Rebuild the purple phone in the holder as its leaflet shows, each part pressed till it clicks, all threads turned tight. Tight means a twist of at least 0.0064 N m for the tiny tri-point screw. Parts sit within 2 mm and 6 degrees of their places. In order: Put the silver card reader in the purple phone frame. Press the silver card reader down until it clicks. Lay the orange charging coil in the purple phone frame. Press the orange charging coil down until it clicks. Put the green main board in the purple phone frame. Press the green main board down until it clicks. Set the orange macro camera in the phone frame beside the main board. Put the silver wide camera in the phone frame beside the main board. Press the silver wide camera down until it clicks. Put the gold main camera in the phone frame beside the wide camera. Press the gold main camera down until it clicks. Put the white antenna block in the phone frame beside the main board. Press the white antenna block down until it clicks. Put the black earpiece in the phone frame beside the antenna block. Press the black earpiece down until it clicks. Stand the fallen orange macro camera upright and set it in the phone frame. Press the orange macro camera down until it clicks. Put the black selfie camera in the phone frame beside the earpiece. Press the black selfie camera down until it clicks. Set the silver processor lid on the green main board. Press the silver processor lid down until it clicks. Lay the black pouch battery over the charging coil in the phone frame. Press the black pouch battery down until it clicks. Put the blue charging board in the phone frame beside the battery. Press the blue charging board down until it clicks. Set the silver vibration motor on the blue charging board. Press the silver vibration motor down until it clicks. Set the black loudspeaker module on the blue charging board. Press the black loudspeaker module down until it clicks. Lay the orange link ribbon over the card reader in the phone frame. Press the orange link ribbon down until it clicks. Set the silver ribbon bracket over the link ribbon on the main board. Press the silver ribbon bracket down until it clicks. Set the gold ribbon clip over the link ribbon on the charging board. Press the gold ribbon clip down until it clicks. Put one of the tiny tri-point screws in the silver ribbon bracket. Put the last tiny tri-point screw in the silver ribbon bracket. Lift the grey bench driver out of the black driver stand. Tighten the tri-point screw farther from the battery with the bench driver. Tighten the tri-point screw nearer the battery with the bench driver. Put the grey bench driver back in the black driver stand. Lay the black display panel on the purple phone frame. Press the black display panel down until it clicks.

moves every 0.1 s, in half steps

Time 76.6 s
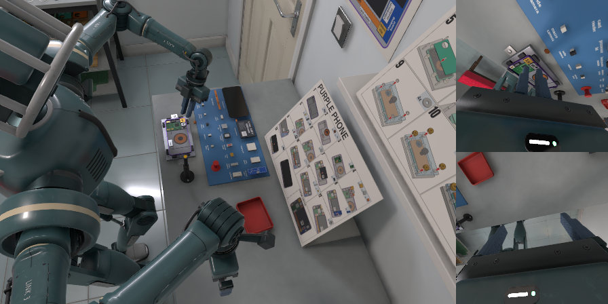C555 R500682306501600501520500402110e447615254 L473737456470590469574502433014e419666498

L528502503480566522500
L529506505480566524503
L527514505485562526500
L525524505488556523500
L519528504494540517500
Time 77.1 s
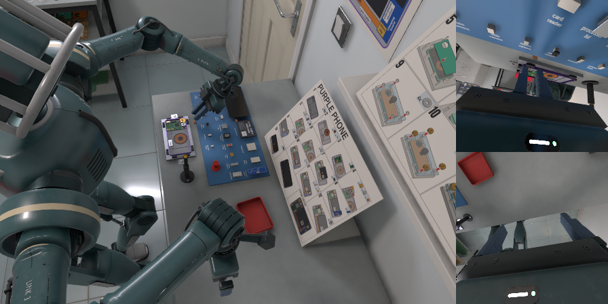C555 R501682306501600501520500402110e447615254 L480741457436575483526501403017e445672484

L510526503497522510500
L504520504
L500512502500502500500
L500506500
hold
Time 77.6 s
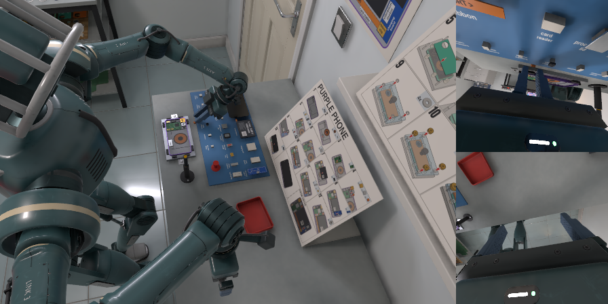C555 R501682306501600501520500402110e447615254 L481744457433573487519501402017e450676478

hold
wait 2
L498502498500500502500
L494504499498500504500
L492508497497500506500
L492508497497500508500
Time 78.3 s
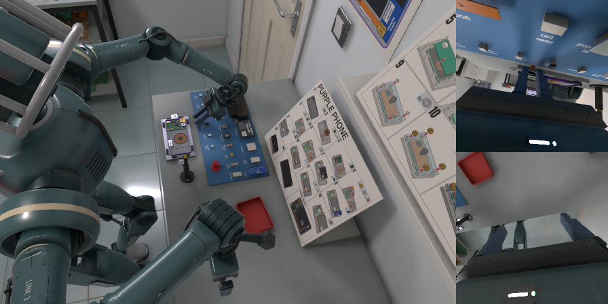C555 R501682306501600501520500402110e447615254 L480746456430570486519500402017e450677478

L494508497
L494508499
L494506499
L496504498
hold
